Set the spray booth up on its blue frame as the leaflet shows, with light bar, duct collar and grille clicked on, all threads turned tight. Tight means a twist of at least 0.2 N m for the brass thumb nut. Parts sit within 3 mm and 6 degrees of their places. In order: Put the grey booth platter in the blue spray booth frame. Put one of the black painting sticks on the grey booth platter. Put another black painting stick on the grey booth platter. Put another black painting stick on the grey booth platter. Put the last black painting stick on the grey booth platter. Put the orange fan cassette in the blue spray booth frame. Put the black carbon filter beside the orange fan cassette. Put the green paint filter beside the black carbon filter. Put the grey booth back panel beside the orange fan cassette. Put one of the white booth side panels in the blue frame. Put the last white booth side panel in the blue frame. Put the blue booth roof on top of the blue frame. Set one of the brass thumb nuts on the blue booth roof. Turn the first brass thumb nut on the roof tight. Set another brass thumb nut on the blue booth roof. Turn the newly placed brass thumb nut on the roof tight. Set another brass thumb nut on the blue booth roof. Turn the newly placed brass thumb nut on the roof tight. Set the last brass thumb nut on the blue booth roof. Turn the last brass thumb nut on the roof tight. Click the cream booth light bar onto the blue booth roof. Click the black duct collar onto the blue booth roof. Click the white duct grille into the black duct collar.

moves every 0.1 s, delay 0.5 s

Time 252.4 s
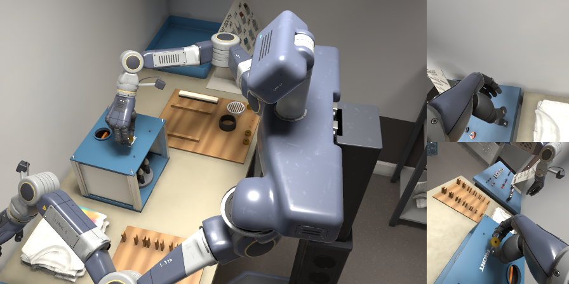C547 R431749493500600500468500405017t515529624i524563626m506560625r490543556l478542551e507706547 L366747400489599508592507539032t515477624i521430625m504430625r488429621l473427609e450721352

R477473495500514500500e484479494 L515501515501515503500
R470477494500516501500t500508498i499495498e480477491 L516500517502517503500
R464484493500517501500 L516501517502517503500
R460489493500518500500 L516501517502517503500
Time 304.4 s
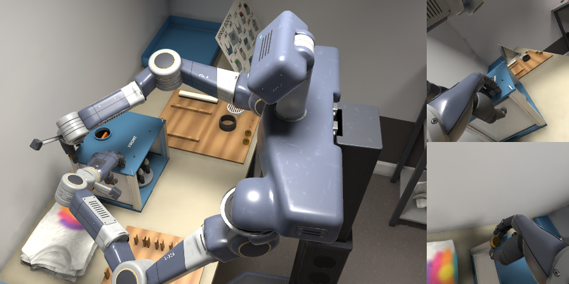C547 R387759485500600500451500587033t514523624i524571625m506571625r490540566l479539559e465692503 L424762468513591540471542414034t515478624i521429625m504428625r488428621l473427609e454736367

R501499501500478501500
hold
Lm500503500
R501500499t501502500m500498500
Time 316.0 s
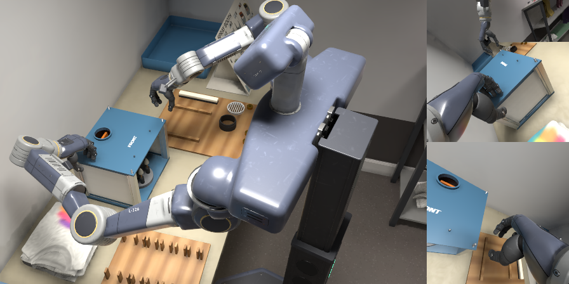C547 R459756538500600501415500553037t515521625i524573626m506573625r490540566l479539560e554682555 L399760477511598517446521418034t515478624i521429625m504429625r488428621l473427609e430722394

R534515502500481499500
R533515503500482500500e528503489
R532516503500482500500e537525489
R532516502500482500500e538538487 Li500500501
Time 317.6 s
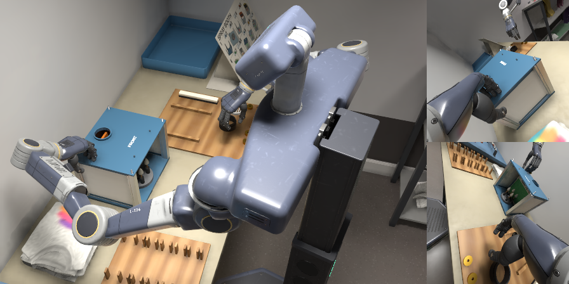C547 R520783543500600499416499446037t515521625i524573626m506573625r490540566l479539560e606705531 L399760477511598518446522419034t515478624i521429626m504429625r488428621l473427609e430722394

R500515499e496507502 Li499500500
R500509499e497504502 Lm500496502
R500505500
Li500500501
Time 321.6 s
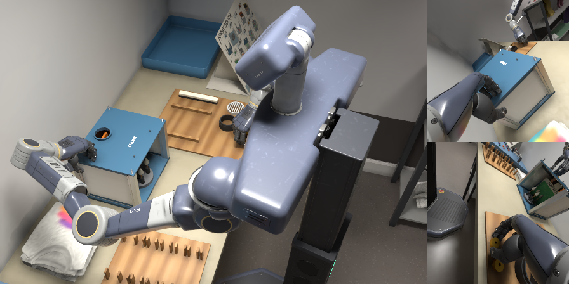C547 R528805544499600500426499432020t515526624i524562625m506560626r490540566l479539560e603718531 L399760477511598519446522419034t515478624i521429625m504428625r488428621l473427609e430722394

Ri499496499r500500497l500500498
Rt501506499l501501498 Lm500499501
Rr500500497l501501498
R500499499l500501498
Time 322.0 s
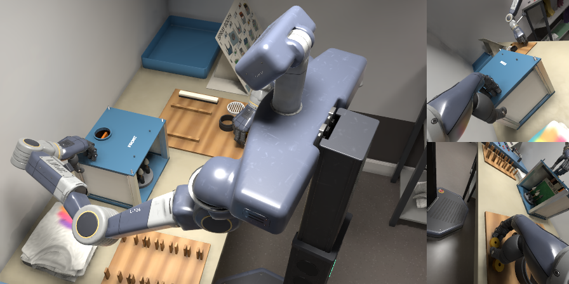C547 R528805544499600500426499432018t515528624i524562625m506560625r490540564l479539558e603718531 L399760477511598519446522419034t515478624i521429625m504428625r488428621l473427609e430722394

R500492499r499501498
R500484499i499496499m500497499l500501498e503488502
R499477498500499500500t501507498r500501499e503484503
R496472495r500501498e503483503
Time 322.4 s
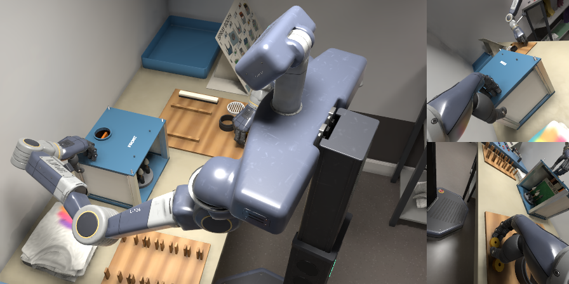C547 R528805544499600500426499432018t515528624i524562626m506560625r491540561l479540555e603718531 L399760477511598519446522419034t515478624i521429625m504429625r488428621l473427609e430722394

R487474488500498500500
R477479480500496500500i499495498r500501499
R469481474500495500500t501507498l500500499
R464480470500494500500t501508498r500501499e479491521
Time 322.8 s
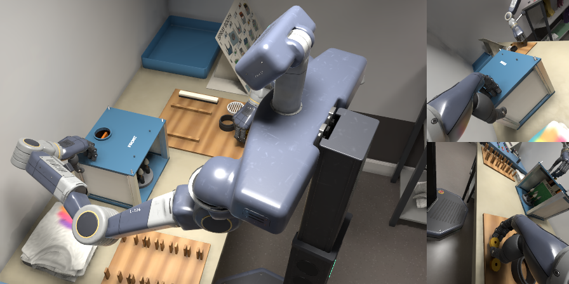C547 R528799544499600500427499432018t515528624i523562626m506560625r490541559l479541553e604714531 L399760477511598518446522419034t515478624i521429625m504429625r488428621l473427609e430722394

R462479469500494500500i500495499e473490524
R463479468500494500500e470493523
R463479468500494501500e467494522 Lm500498502
R463478468500494501500e462492522
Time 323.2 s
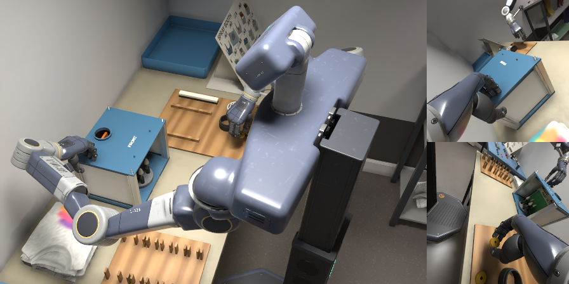C547 R519789536500600500431500428018t515528624i523562625m506560625r490542557l479541552e602709535 L400760477511598519446522419034t515478624i521429625m504429625r488428621l473427609e430722394

R463478468500494500500e457493521
R463479468500494500500e452494518
R462479468500494501500e450493515
R462479469500494501500e450492512
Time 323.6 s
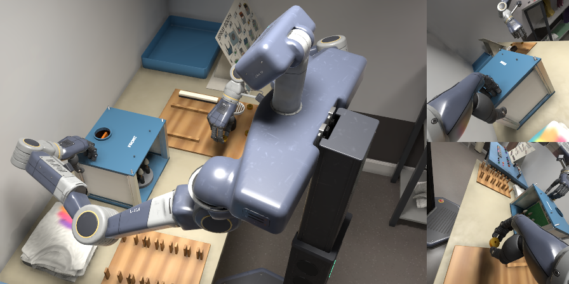C547 R502780523500600500438500422018t515528624i524562626m506560625r490543556l478541551e588705546 L399760477511598518446522419034t515478624i521429625m504429625r488428621l473427609e430722394

R463479469499494501500e447491507 Lm500498501
R463478469499494500500e447492503
R463478469500494500500e445493498
R463479468500494501500e446492494
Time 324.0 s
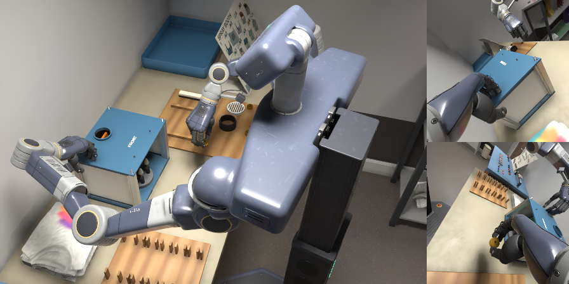C547 R485770509500600500446500416018t515528624i524562626m506560625r490543556l478541551e568701554 L399760477511598519446522419034t515478624i521429625m504429625r488428621l473427609e430722394

R463479468500494501500
R463479469500494501500
R463479469500494500500e451492482 Lm500499501
R464479469500495500500e452491478
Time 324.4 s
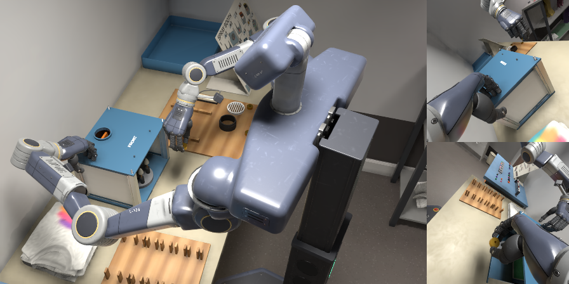C547 R468761495500600500454500411018t515528624i524562626m506560625r490543556l478541551e544697556 L399760477511598519446522419034t515478624i521429625m504428625r488428621l473427609e430722394

R466480471500495501500e458495477 Li500501500
R469483474500495501500e463495476 Lm500500501
R476489480500496501500
R484497486500497501500
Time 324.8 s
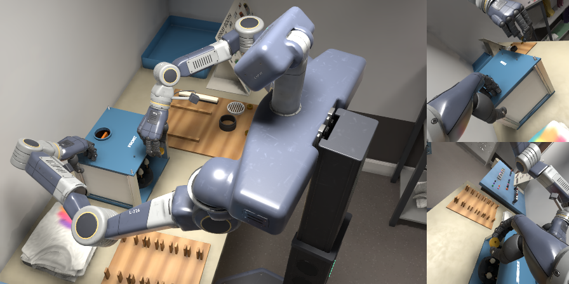C547 R451752481500600500462500407018t515528624i524562626m506560625r490543556l478541551e521694550 L399760477511598519446522419035t515478624i521428625m504428625r488428621l473427609e430722394

R492510493
R498520498
R500519500
R501514500 Lm499501501
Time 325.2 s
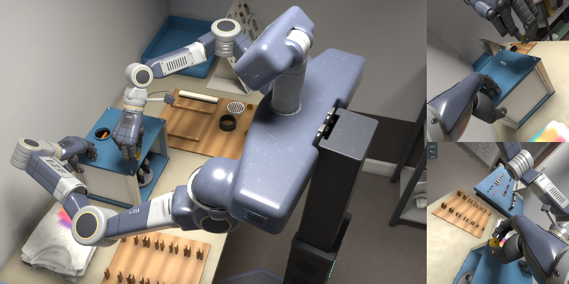C547 R437745470500600500469500405018t515528624i524562626m506560625r490543556l478541551e505691540 L399760477511598519446522419035t515478624i521428625m504428625r488428621l473427609e430722394

R501509500t502508498i499494498e500503500 Li501501500
R501505500
hold
Li500501500
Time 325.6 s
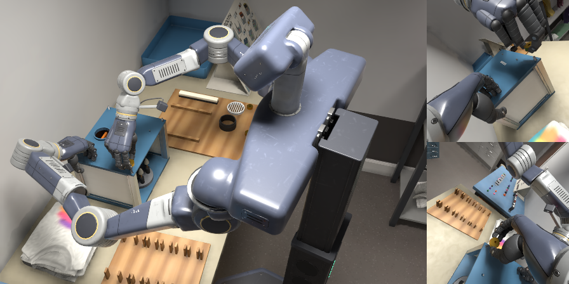C547 R435751468499600500471500404018t515528624i524562626m506560625r490543556l478541551e502696538 L399760477511598519446522419034t515478624i521429625m504428625r488428621l473427609e430722394

R501500500
Lm500500501
hold
Li499500500m501500501
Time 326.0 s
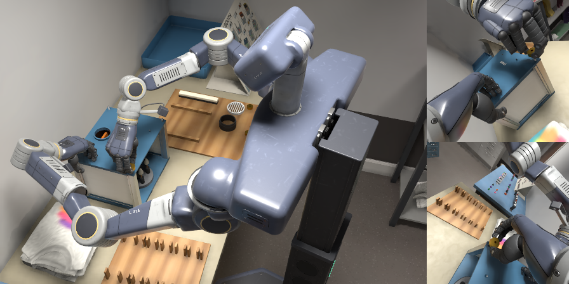C547 R435754468499600500471500404017t515528624i524561625m506560625r490543556l478541551e502696538 L400760477511598519446522419034t515478624i522429626m503429625r488428621l473427609e430722394

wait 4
Lm500501501
hold
R501500500
hold
hold
R501500501499500500500
R500500502498500500500
R500501502498500500500
R500503501
Li501500499
R501501499
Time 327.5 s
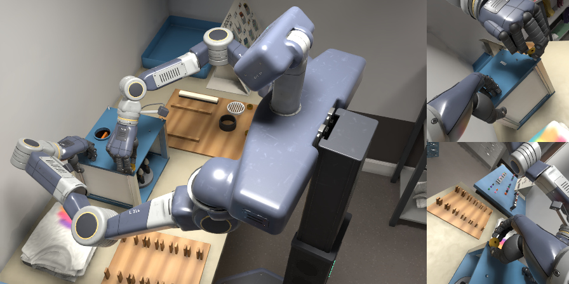C547 R435754468499600499471499404017t515528624i524561625m506560625r490543556l478541551e503697539 L399760477511598519446522419034t515478624i521429625m504428625r488428621l473427609e430722394

R501501499 Li500499500
hold
R502501500
R502501501
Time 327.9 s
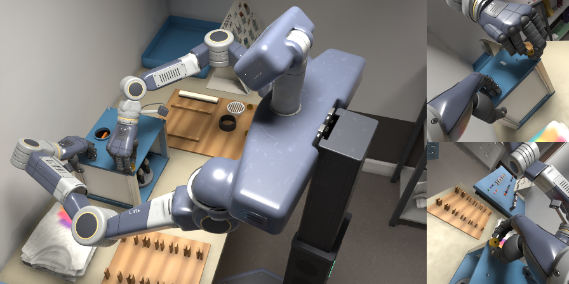C547 R435755469499600498471497404017t515528624i524561625m506560625r490543556l478541551e503699539 L399760477511598519446522419034t515478624i521429625m504428625r488428621l473427609e430722394

R501500502 Lm499501500
R499500501
R499501500
R500501499
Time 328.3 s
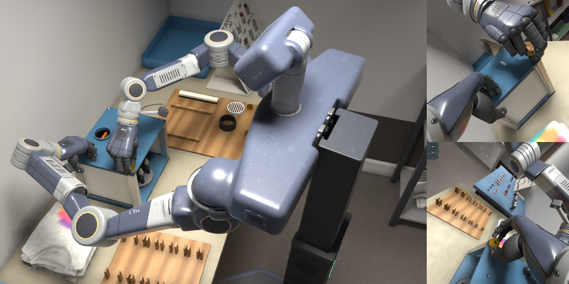C547 R435755469499600498471497404017t515528624i524561625m506560625r490543556l478541551e503699539 L399760477511598519446522419034t515478624i521428625m504428625r488428621l473427609e430722394

R501501499 Li500501500m500501501
R502501499
Lm501501501
R502500501
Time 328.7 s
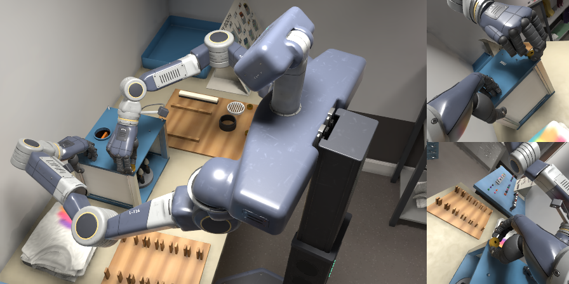C547 R434756469499600498471497404017t515528624i524561625m506560625r490543556l478541551e503699539 L400760477511598519446522419034t515478624i521428625m503428625r488428621l473427609e430722394

R501501501
hold
R501501500
R501502500
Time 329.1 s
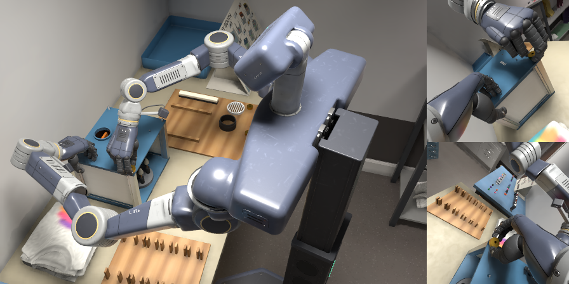C547 R435756469499600498470497404017t515528624i524561625m506560625r490543556l478541551e503699539 L400760477511598519446522419034t515478624i521429625m504428625r488428621l473427609e430722394

R501503500
R501503500 Lm500502501
R501502500
hold
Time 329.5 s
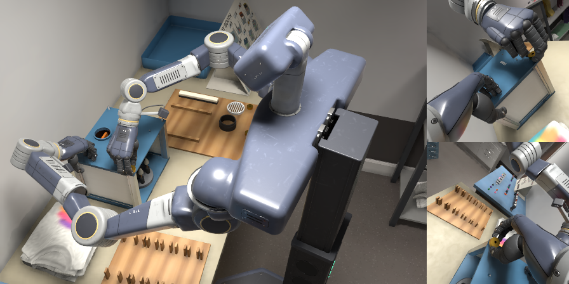C547 R435757469499600498471497404017t515528624i524562625m506560625r490543556l478541551e503700539 L399760477511598519446522419034t515478624i521429625m504428625r488428621l473427609e430722394

hold
hold
hold
hold
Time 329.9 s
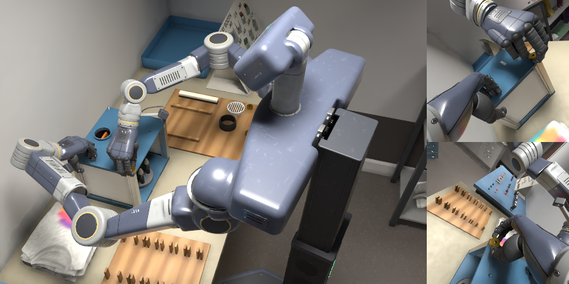C547 R434758469499600497470497404017t515528624i524561625m506560625r490543556l478541551e503700539 L399760477511598519446522419034t515478624i521429625m504429625r488428621l473427609e430722394

R501501500500516500500e505486505 L501506499
R501501500500533499500e511466509
R502501500500533499500t502505499i499497499m500499499 L501507498
R501500500500518500500t501501500i500499500m500499500
R501500499500505500500t501499500i500501500m500501500
R501500499t501497500i500502500m500502500
R501500500501500499500t501496500i500504500m500504500
Rt501494500i500508500m500509500r500499501l500499501
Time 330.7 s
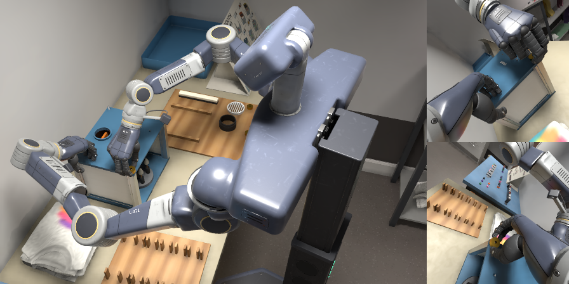C547 R434758469499600498443498418017t514528624i524561625m506560625r490543556l478541551e506689541 L400760477511598519446522419034t515478624i521429625m504429625r488428621l473427609e430723394

R500499499t500496500i500508500m500510500r500498504l500499504 Li500499500
R500498499t500499500m500507500r500499504l500499503 Lm499501500
R500499497501500500500m500502500r500499503l501499506
R502500492r500499505 Lm499501501
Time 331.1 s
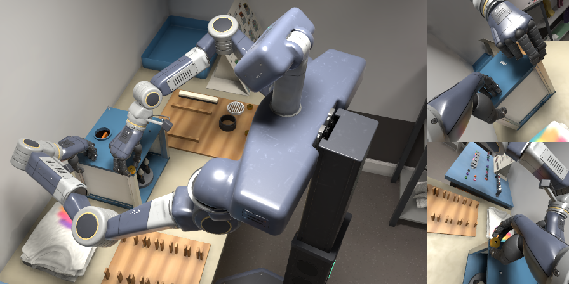C547 R435758469499600498436498423022t515526624i524563625m506562625r490543556l478541551e506687541 L399760477511597519446522419034t515478624i521429625m504429625r488428621l473427609e430723394

R503501487r500499505l501499504 Lm500501501
R500501485i499500500e490495491 Li501501500
R496500485l500500501
R492499486t500502500r500500501
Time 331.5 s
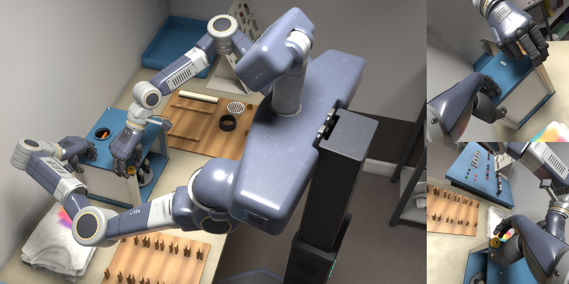C547 R435757469500600499436499423035t515522624i524572625m506572626r490541560l478540555e505687540 L400760477511597519446522419034t515478624i521428625m504429625r488428621l473427609e430723394

R488500490t499503500 Li500501501
R486500496t498504500
R485500502500500500500t496504500 Lm500501501
R487500508
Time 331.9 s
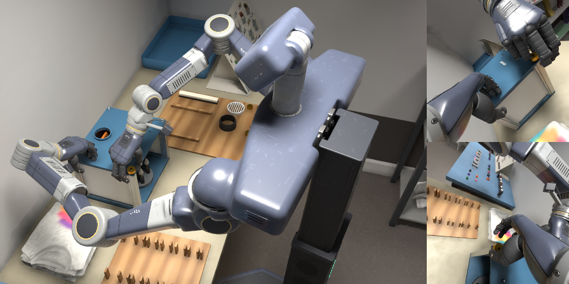C547 R435758463500600500436500423038t516519624i524572625m506572625r490540565l479539559e502685537 L400760477511598519446522419034t515478624i521428625m504428625r488428621l473427609e430722394

R491500513t494499500
R497501516
R502501515t497496500e507501507 Li500502499m500502501
R507501514t498494501
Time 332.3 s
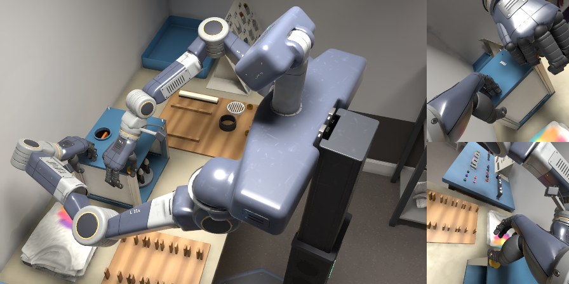C547 R430758459501600500436500424034t519523624i523572625m506572625r490540566l479539560e498687533 L399760477511597519446522419035t515478624i521428626m504428625r488428621l473427609e430722394

R512500511t500493501
R515499505t501495501 L501507499
R515499498t503497500 Lm500502501
R512500493t503499500
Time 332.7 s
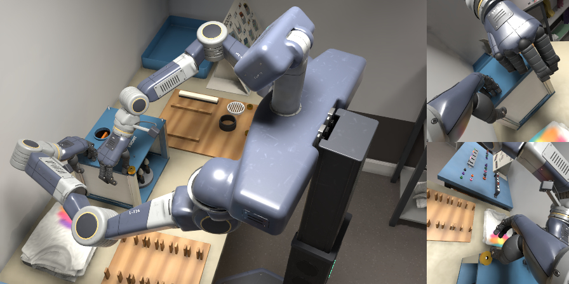C547 R427758464500600500435500424029t513527624i523572625m506572625r490540566l479539560e499689535 L399760477512597519446523419035t515478624i521428626m504428625r488428621l473427609e430722394

R509500488t504501500 Li499499500
R503500484e492493492
R496500483t502504499 Lm500501501
R487500487t501505499
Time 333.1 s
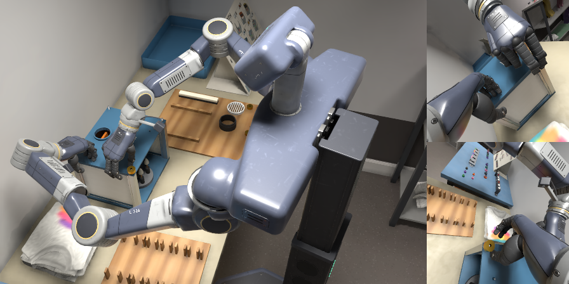C547 R432758468500600500435500424037t511520625i523572625m506572625r490540566l479539560e504687539 L400760477511597519446522419033t515478624i521430625m504429625r488428621l473427609e430722394

R483500494t499506499 Li501500500m501500501
R483500505
R486500514t495504500
R494500519t493500500 Lm500501501
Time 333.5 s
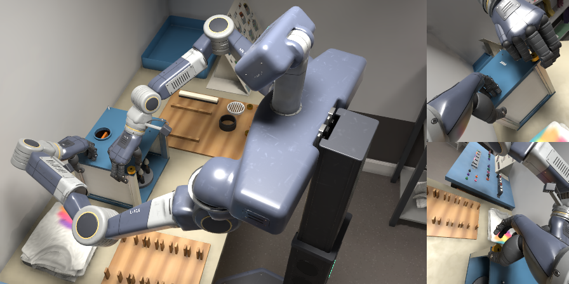C547 R434758462501600500436500423040t516517625i523572625m506572625r490540566l479539560e501685536 L400760477511598519446522419033t515478624i520429625m504429625r488428621l473427609e430722394

R504501520t493496500e510501510
R513501516t495493501 Lm500502501
R519501508t498490502
R520501498t502490502
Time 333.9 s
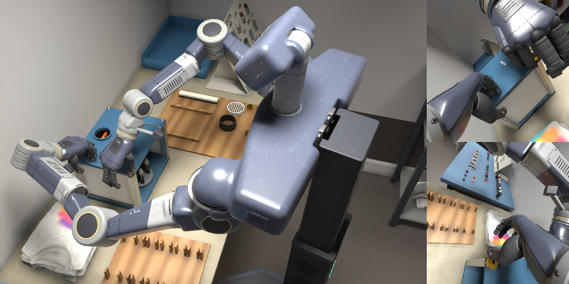C547 R428758461501600500435500424031t520526624i523572625m506572625r490540566l479539560e498688534 L399760477511597519446522419034t515478624i521429625m504428625r488428621l473427609e430722394

R517501492t505492501 Li499500501m499502501
R509500493t507497501
Rt506501500
Rt503504500 Li500499500m500501501
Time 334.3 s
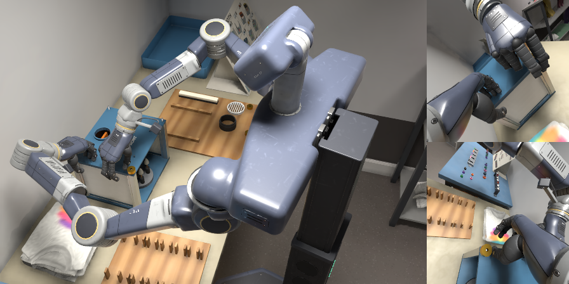C547 R429758467500600500435500424029t510527623i523572625m506572625r490540566l479539560e503687538 L399760477511597519446522419034t515478624i521429625m505428625r488428621l473427609e430722394

Rt501505500 Lm500501501
R501500500
R501500499t499505499
R499500493
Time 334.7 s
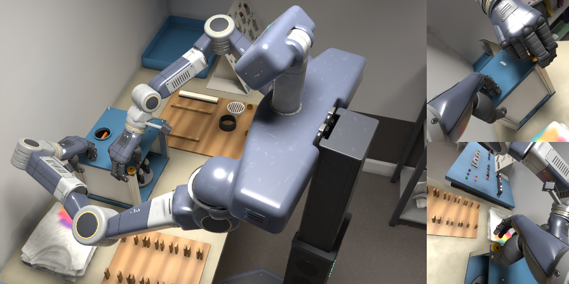C547 R435758465500600500436500424040t514517625i523572625m506572625r490540566l479539560e504686538 L400760477511597519446522419034t515478624i520429626m504429625r488428621l473427609e430722394

R497501485t500505499 Li501499500m500500501
R491501484t500506499e487499488
R484500490t499506499e487502488
R481499500t497505499e492506493
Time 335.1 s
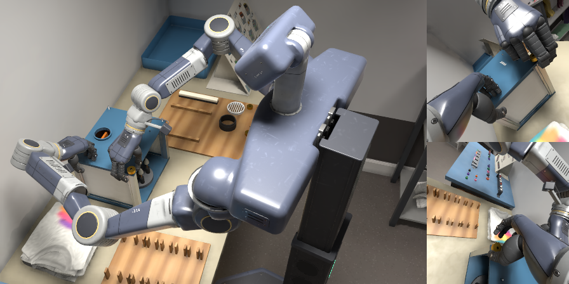C547 R435758465501600500436500424037t515519625i523572625m506572625r490540566l479539560e504686538 L400760477511597519446522419034t515478624i521429626m504429625r488428621l473427609e430722394

R483500509
R491501516t495500500 Li500501500
R500501519t496498501 Lm501501501
R509500516t498496501 Li499502500
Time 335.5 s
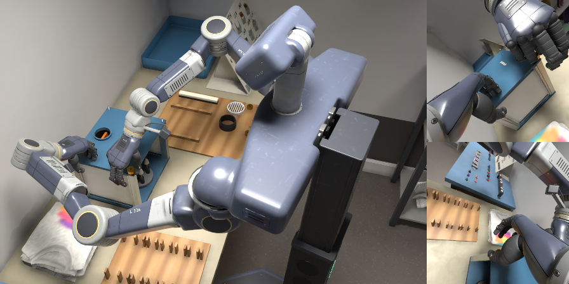C547 R433758460501600500436500424034t518522624i523572625m506572625r490540566l479539560e499686534 L400760477511598519446522419034t515478624i521428626m504429625r488428621l473427609e430722394

R516500510t499493501
R518500501t502494501e509493507 Lm500501501
R517500491t504494501
R511500483t506496501 Li500501499
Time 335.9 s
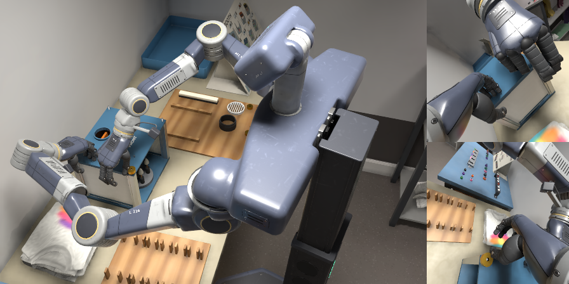C547 R427758464501600500436500424028t514528623i523572625m506572625r490540566l479539560e499689535 L399760477511597519446522419035t515478624i522428626m504428625r488428621l473427609e430722394

R503500480t508500500
R493499482t507505500
R485499488t504508500
R482500498t500507500 Li500499501
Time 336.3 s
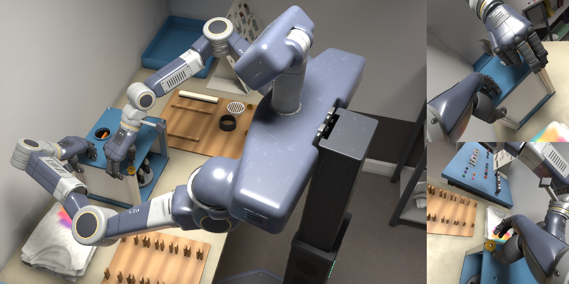C547 R432758467500600500436500424036t509521624i523572625m506572625r490540566l479539560e503686538 L399760477512597519446522419034t515478624i521429626m504429625r488428621l473427609e430722394

R483500508t496507499e496507497 Lm500500502
R489500516t493505499
R498501520t492500500
R509501518t493496500
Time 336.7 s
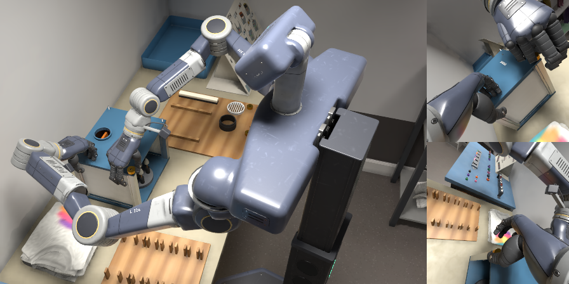C547 R433758460501600500436500424040t519516625i523572625m506572625r490540566l479539560e499686534 L399760477511598519446522419034t515478624i521429625m504429625r488428621l473427609e430722394

R516501513t495491501
R520501503t498488502 Lm499502501
R519501493t502488502e505491503
R513500485t506492501
